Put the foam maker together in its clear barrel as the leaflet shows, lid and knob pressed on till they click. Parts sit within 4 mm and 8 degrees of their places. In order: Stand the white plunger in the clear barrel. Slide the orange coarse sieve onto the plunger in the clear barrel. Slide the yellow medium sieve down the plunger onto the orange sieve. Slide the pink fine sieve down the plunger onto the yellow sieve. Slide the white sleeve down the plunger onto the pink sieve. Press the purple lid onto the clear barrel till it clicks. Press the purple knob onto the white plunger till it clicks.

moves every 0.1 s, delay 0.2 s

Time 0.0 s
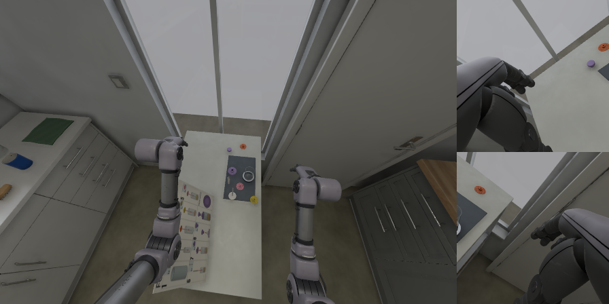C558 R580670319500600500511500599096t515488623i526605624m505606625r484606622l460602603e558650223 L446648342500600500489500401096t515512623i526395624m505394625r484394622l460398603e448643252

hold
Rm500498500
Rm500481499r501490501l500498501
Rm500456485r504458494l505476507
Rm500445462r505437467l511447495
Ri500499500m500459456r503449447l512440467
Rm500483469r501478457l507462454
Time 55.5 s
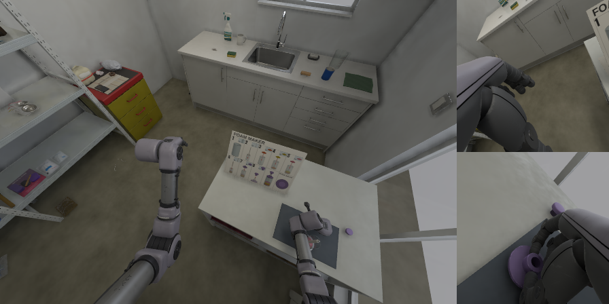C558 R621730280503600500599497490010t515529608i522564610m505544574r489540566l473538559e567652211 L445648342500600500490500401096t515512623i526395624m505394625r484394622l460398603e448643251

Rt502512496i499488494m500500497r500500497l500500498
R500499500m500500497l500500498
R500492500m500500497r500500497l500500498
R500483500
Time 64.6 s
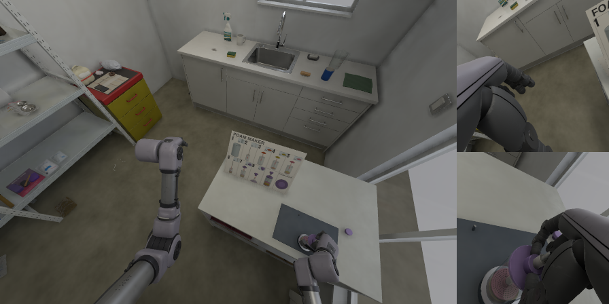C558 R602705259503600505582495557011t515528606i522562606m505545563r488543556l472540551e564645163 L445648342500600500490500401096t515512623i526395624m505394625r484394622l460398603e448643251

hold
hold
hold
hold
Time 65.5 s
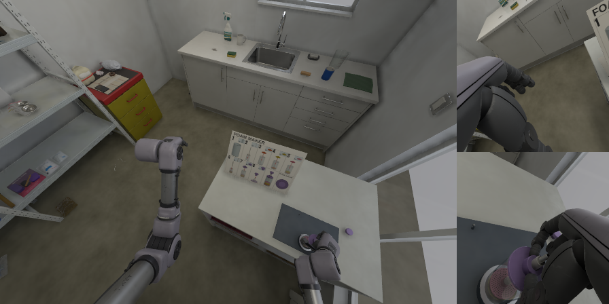C558 R602704259502600502582497556010t515528608i522561609m505545563r488543556l472540551e565645164 L445648342500600500490500401096t515512623i526395624m505394625r484394622l460398603e448643251

hold
R500500500
hold
hold
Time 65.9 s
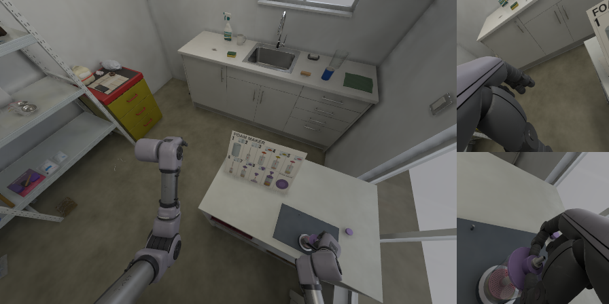C558 R602702258502600502582497556010t515528608i522561609m505545563r488543556l472540551e565645164 L445648342500600500490500401096t515512623i526395624m505394625r484394622l460398603e448643251

R500502500
R500504500i499487493
R499504500
R500504500
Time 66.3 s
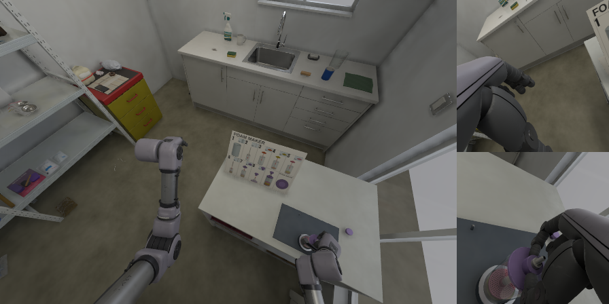C558 R602702258502600502582497557010t515528608i522561609m505545563r488543556l472540551e565645163 L445648342500600500490500401096t515512623i526395624m505394625r484394622l460398603e448643251

R500504500
R500504500
R500503500
hold
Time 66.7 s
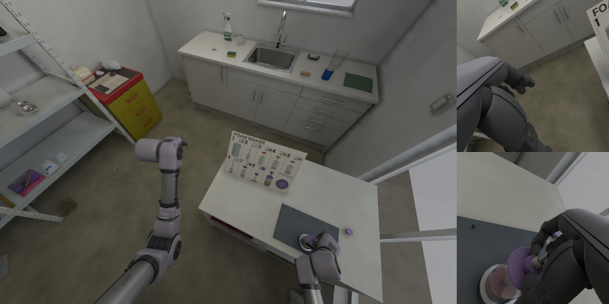C558 R602704258502600502582497557010t515528608i522561610m505545563r488543556l472540551e565645164 L445648342500600500490500401096t515512623i526395624m505394625r484394622l460398603e448643251

hold
hold
R499504499
R499507499
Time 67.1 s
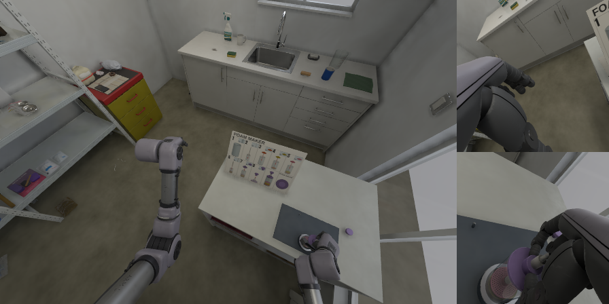C558 R602705258502600502582497557010t515528608i522561610m505545563r488543556l472540551e565645164 L445648342500600500490500401096t515512623i526395624m505394625r484394622l460398603e448643251

R498509498
R498512497
R498514496
R497516496i499488495
